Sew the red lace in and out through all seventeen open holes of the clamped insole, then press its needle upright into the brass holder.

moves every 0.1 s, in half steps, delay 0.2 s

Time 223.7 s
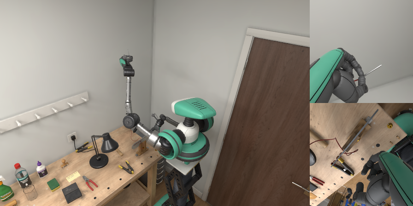C531 R490788584431525432513597523009t517529606i518563608m507544574r490540566l479539560e597787601 L454617609544483588589492454000t518462606i519449608m507455563r490457556l478458550e461702523

Rt501504499i501497499m499500500r500500499l500500499 L515604527498524531500
Rt500501501i499504502m500500501r500500501l500500501 L512606524498524531500
Rt500500501 L511606522498524531500
Ri499503501m500500501 L509606521497522532500
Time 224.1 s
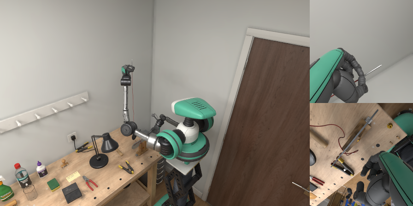C531 R490788584431525432513597523005t518532605i519560607m506544574r490540566l479539559e597787601 L458639615560496580580509440000t518462606i519449608m507455563r490457556l478458550e458719522

L509606521497522532500
L509606521497524532500
L511606520497524532500
L513606520497522532500
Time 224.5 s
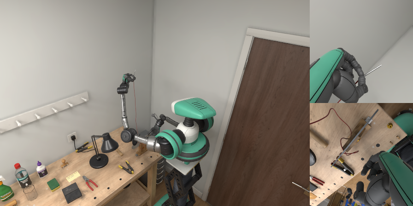C531 R490788584431525432513597523007t517531607i518563608m506544574r490540566l479539560e597787601 L460662619571512569565525428000t518462606i519449608m507455563r490457556l478458550e458732521

L516606519497522532500
L516606517497522532500
L515604512497522532500
L510604503495522532500
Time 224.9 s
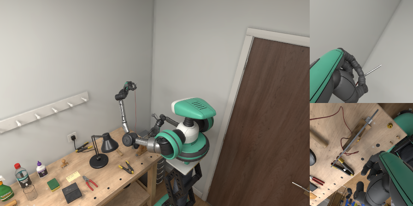C531 R490788584431525432513597523007t517531607i518563608m506544574r490540566l479539560e597787601 L463685622577530557546536419000t518462606i519449608m507455563r490457556l478458550e460741522

L502604492495522532500
L494604484495524532500t501484490i504516487
L489604478497524532500
L488604476498524531500
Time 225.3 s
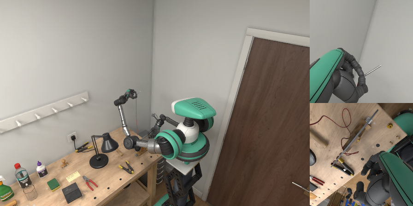C531 R490788584431525432513597523007t517531607i518563608m506544574r490540566l479539560e597787601 L464707621576549543523542412000t518462606i519449608m507455563r490457556l478458550e462747520

L487604478496524530500
L489606478495524532500
L491606479495526532500
L492606477496526530500e499506489
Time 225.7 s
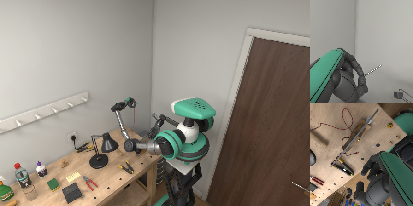C531 R490788584431525432513597523007t517531607i518563608m506544574r490540566l479539560e597787601 L461730616570565530499543409000t518462606i519449608m507455563r490457556l478458550e463751518

R500500500 L489602478498526531500
L491602481498526531500
R498504499 L495604488498526531500
R495512503502504499500 L501600496498526529500
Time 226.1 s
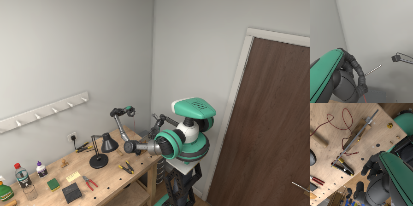C531 R490788584431525432513597523007t517531607i518563608m506544574r490540566l479539560e597786601 L459752611558580516473538411000t518462606i519449608m507455563r490457556l478458550e463753516

R491522504503506497500 L505598503498526531500
R484536504503510495500 L508596508498524531500
R480544505504512493500 L509596511498524531500
R478548504506514493500 L508596508498524531500
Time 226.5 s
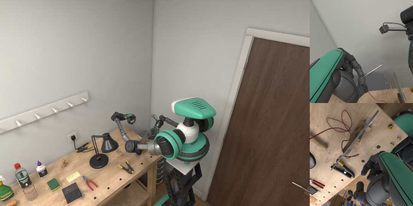C531 R489791585430527434515596524007t517531607i518563608m506544574r490540566l479539560e597787601 L459771610544589507453530417000t518462606i519449608m507455563r490457556l478458550e464754518

R478548504506514493500 L508594508498524531500
R479546507506512493500 L508590508498522529500
R479540509506510493500 L511584507500520525500
R478528513505508495500 L510572503499514518500
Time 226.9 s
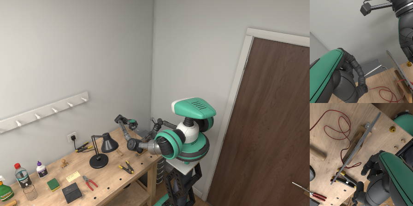C531 R483803587425534443523594525007t517531607i518563608m506544574r490540566l479539560e594788598 L460794612523597499432515428000t518462606i519449608m507455563r490457556l478458550e469755524

R482520514503506497500 L506560500499508512500
R487510511 L502540499500504506500
R492502508e494496509 L502526499
R495498505 L502512499
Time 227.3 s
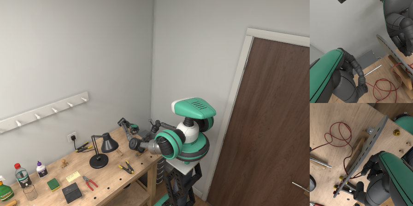C531 R479808589424537447526593527007t517531607i518563608m506544574r490540566l479539560e591788597 L461807612513599497426508433000t518462606i519449608m507455563r490457556l478458550e471757526

hold
L500500500
hold
hold
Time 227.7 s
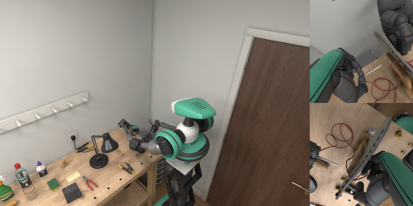C531 R479807590424537447526593527007t517531607i518563608m506544574r490540566l479539560e590787598 L461808612513599497426508433000t518462606i519449608m507455563r490457556l478458550e472758526

hold
hold
hold
R506498502 L501496498498496499500
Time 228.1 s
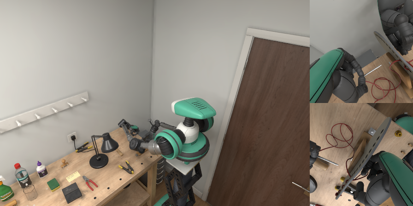C531 R479807590424537447526593527007t517531607i518563608m506544574r490540566l479539560e590787598 L461808612513599497426508433000t518462606i519449608m507455563r490457556l478458550e472758526

R510496503 L499494496498492499500
R517490507502498501500 L498490493494486498500
R523486508506496500500 L498486493492478498500e486506475
R526480511513490499500 L496482491488472497500
R524478511516484500500 L497482489486470496500
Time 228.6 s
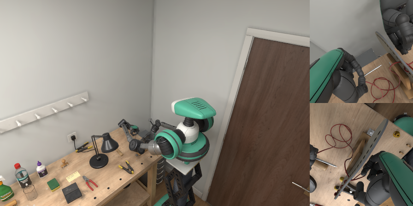C531 R481806591424537447526593528007t517531607i518563608m506544574r490540566l479539560e593787599 L461807611514599496431507428000t518462606i519449608m507455563r490457556l478458550e470759523

R520474512522480502500 L496480491483470493500
R516474510524476502500 L494480490482468491500
R516474510524474502500 L494478490480468488500
R516474509524472502500 L492480490478470488500
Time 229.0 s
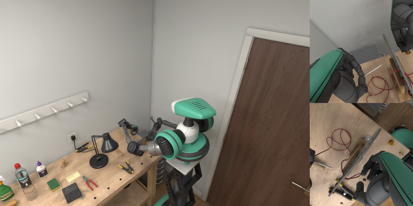C531 R486803593429543444522589540007t517531607i518563608m506544574r490540566l479539560e595785603 L460804609518598490446501416000t518462606i519449608m507455563r490457556l478458550e468760519

R514472508524472504500 L492478490478472488500
R514474510523470506500 L494480490478472488500
R516474510521470508500 L495480488478470490500
R516474510521470508500 L495480488479470494500
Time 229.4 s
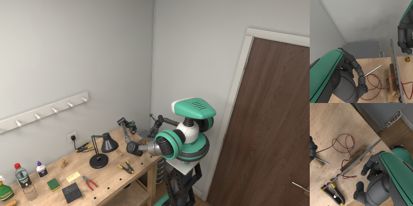C531 R490797595440553439509579560007t517531607i518563608m506544574r490540566l479539560e596781610 L459799606531593480468490406000t518462606i519449608m507455563r490457556l478458550e467758518

R512474509522470510500 L497480489480470497500
R508476510522470510500 L499480489482470499500
R500478515523472508500 L499480487483468502500
R493480517525474509500 L500480485484466506500
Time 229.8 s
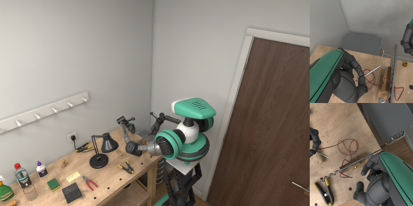C531 R493792597451559437490568572007t517531607i518563608m506544574r490540566l479539560e599777615 L459795604540588474488477403000t518462606i519449608m507455563r490457556l478458550e465757516

R489480518527474509500 L502480484485466508500
R485480519527476509500 L504480485487466509500
R483480518527478507500 L506480485487466509500
R483482518528480505500 L506482487489466511500
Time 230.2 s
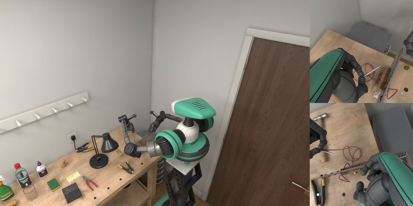C531 R492788600459568439471554579007t517531607i518563608m506544574r490540566l479539560e598774619 L459790601542587475513467407000t518462606i519449608m507455563r490457556l478458550e463758511

R485482519530482504500 L505482489491464512500
R482482520532484503500 L508484492491464510500e492494485
R483482518535484501500 L509488498490466506500
R481484516535484499500e479476517 L510492503491470504500
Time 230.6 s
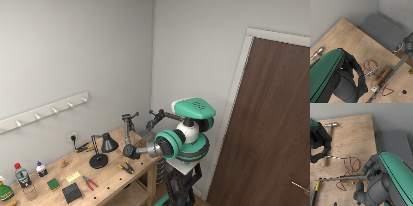C531 R489785604464577447459538583007t517531607i518563608m506544574r490540566l479539560e596771621 L460787599541588478535462414000t518462606i519449608m507455563r490457556l478458550e462758508

R479488515535486499500e479478515 L509496505493478502500
R477494515534486499500 L509498506493484502500
R478500513534484499500 L505500505496490501500
R477502510534484497500 L501500502
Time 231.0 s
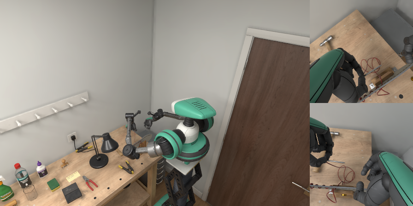C531 R485782609469588464450516585007t517531607i518563608m506544574r490540566l479539560e591767624 L462785599542589482554460426000t518462606i519449608m507455563r490457556l478458550e461757508

R475506510534484497500
R473508509532484498500
R477508508529482500500
R479506507525484499500
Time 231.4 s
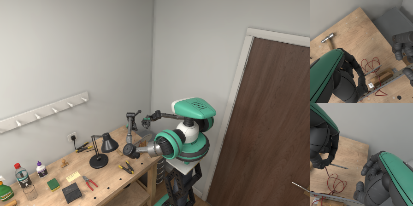C531 R480783612474595483440497580007t517531607i518563608m506544574r490540566l479539560e586764625 L462786600543589482557458429000t518462606i519449608m507455563r490457556l478458550e462757509

R486506507517488498500
R491504504510490501500
hold
R500500500502498501500
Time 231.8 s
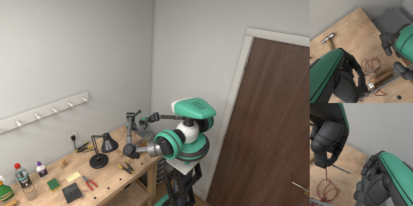C531 R475785614476597498431484571007t517531607i518563608m506544574r490540566l479539560e583762626 L462786600543589482557458429000t518462606i519449608m507455563r490457556l478458550e462757509

R500500500
hold
hold
hold
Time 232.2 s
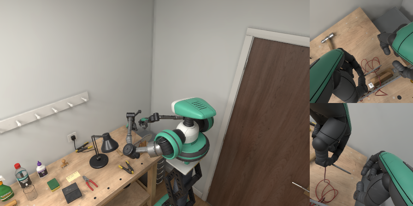C531 R475785614476597499430483569007t517531607i518563608m506544574r490540566l479539560e583762626 L462786600543589482557458429000t518462606i519449608m507455563r490457556l478458550e462757509

R497498497
R494498492
R487498486502502501500
R481498478
